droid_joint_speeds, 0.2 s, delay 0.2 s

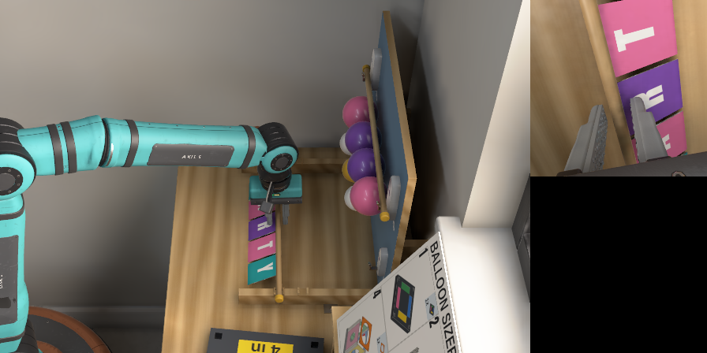R joints -3 6 105 -1 66 -70, 707 33 848, 5 -2 -100, -96 29 -5, 24. Camera 298 -1176 2358, 20 65 -73, 96 -29 1

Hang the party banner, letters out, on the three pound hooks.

[-0.01, 0.01, -0.01, -0.02, 0.01, 0.02, 1.00]
